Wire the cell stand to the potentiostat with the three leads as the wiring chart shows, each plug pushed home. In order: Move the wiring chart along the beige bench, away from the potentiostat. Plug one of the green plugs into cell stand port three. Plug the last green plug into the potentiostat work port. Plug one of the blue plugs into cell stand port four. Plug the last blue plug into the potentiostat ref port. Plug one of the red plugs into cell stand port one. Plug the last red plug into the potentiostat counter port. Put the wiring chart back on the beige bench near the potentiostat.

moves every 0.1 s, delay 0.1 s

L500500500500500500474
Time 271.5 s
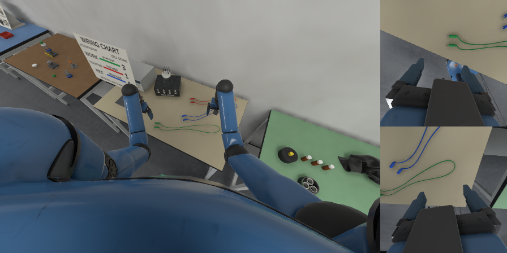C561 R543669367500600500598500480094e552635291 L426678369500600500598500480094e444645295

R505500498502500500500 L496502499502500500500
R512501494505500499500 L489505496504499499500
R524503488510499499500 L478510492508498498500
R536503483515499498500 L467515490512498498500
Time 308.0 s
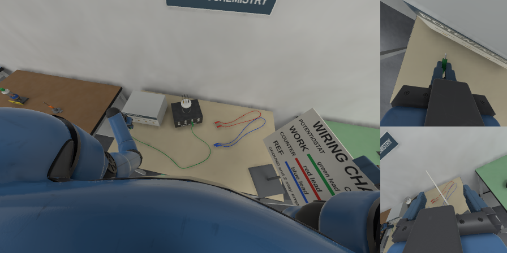C561 R635595275512534593592531477094e593646228 L390708366500598517600500503010e435646288

L490504520500515500500
L495510513500507501500
L499509505
hold
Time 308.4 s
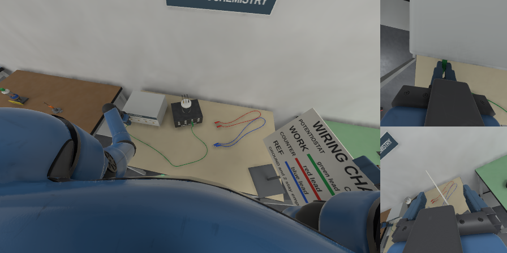C561 R635595275512534593592531477094e593646228 L386710373503599517599500483010e428640297

hold
hold
L500500500
hold
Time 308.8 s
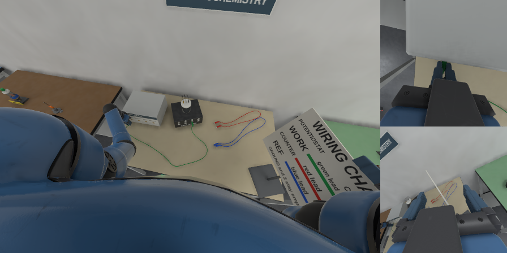C561 R635595275512534593592531477094e593646229 L386710373503599517599500483010e428640298

hold
hold
L499500501500501500500
L500500503
L501500506
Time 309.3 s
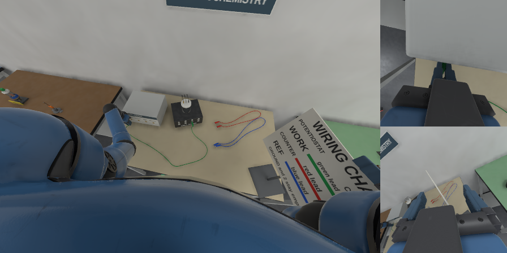C561 R635595275512534593592531477094e593646229 L386711373503599517598500483010e428640298

L501500508
L501500509
L502500512
L502500515
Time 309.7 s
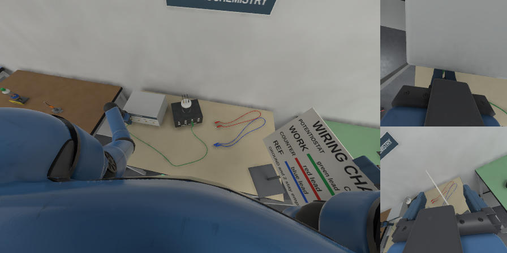C561 R635595275512534593592531477094e593646229 L386711376503599516598500482010e427638301

L502501513
L502501513
hold
hold
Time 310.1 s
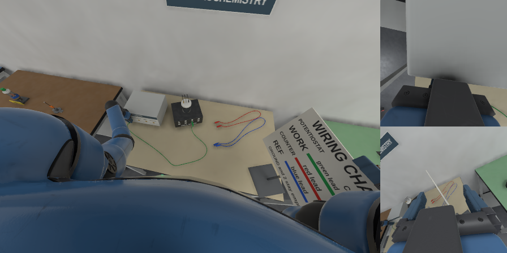C561 R635595275512534593592531477094e593646230 L386711379503599515598500482010e426636305

L500500503
L499500499
L500500499
hold
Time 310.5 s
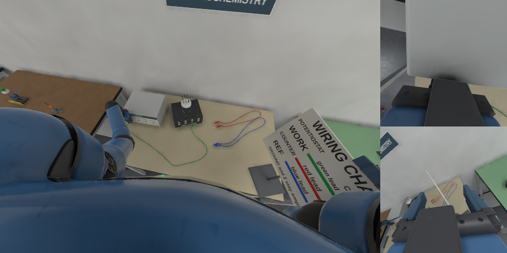C561 R635594275512534593592531477094e594646229 L386710378503599516598500482010e427637302

L500500500
hold
L500500500500500499514
hold
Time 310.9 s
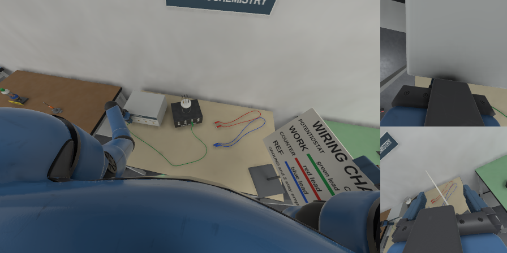C561 R635595275512534593592531477094e593646229 L386711378503599517598500482010e426637302

hold
hold
hold
hold
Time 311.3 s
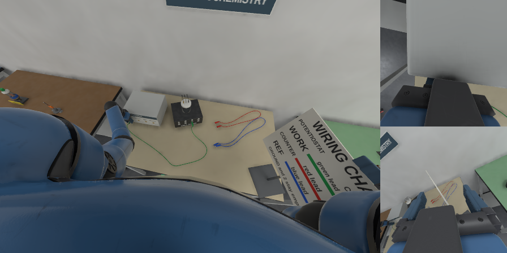C561 R635595275512534593592531477094e593646229 L386711378503599517598500482024e426637302

hold
hold
R507499494498503497460
R517498485496507493460
R528496474494513488460 L500498499
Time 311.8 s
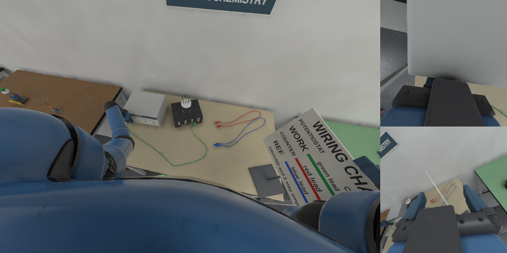C561 R637595274514535593592529475094e594645228 L386711378503599517598499482024e426637302

R538496464490517484500
R544497456486519482460 L500498499
R545500452483520482460 L500498499501500500500
R543505450479520483500 L500497499
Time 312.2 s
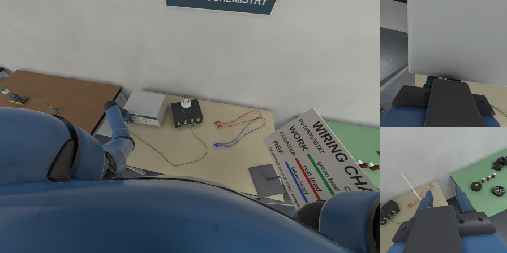C561 R652593259543541580587503452050e598643223 L386710378504599517598499482024e426637302

R540510449475518485500 L499497499
R532516448472515488500 L500497499
R524521448470513491500 L500497499501500500500
R516521451469511494500 L500496499
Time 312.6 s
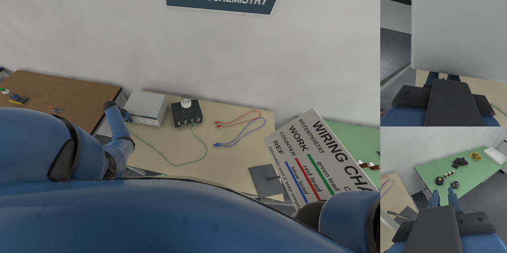C561 R671599234573552544567459438024e599642220 L386709377503598518598500482024e427638300

R509517455469510496500 L500495498501500500500
R503512459471509498500 L500495499
R499507462473509500500 L500496499501500500500
R496502465475511502500 L501495499
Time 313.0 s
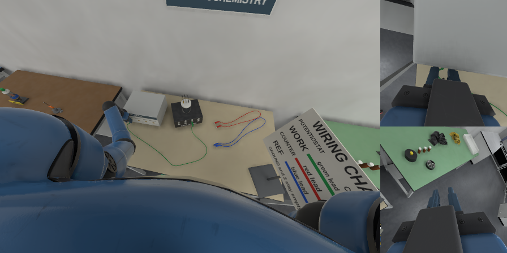C561 R675605217580559512557433452024e597643222 L386707377503598519598500482024e427639299

R495499468477513503500 L501495498501500499500
R495495470479514504500 L502495498502501499500
R495492473480514505500 L502494497
R494490478481513505500 L502493498502500500500
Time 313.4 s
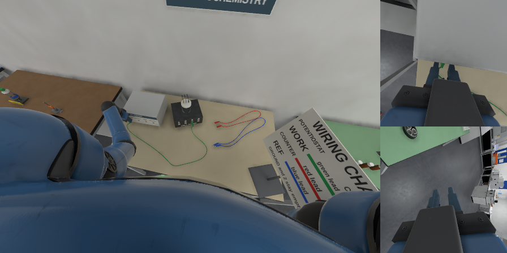C561 R673604202576560477553421468024e599643225 L387705376504598521598500482024e428640297

R492489484482513504500 L502493498502500500500
R488488492482512504500 L503493497502500499500
R484486502483511504500 L504492498502501499500
R478485514484511506500 L504492498502501500500
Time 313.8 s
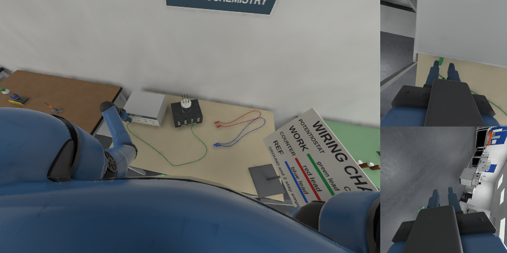C561 R669600195565554447553417481024e601642231 L388701375505597524598500482024e429642295

R473486525484511509500 L504493497503500500500
R469487534484511511500 L504493497503500499500
R466487539483509512500 L505492498502501499500
R464489543483506513500 L505492498502501500500
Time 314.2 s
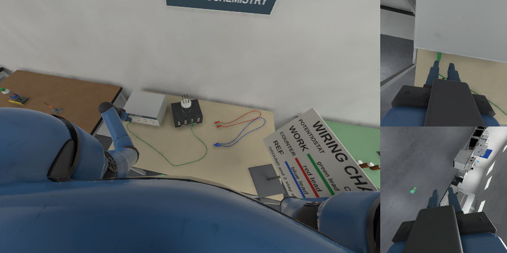C561 R658594204549545425560421492024e602642244 L390698374505596528598500481024e431644291

R466492542484504513500 L504493498502500500500
R479496526490502508500 L502496498501500499500
R493499508
hold
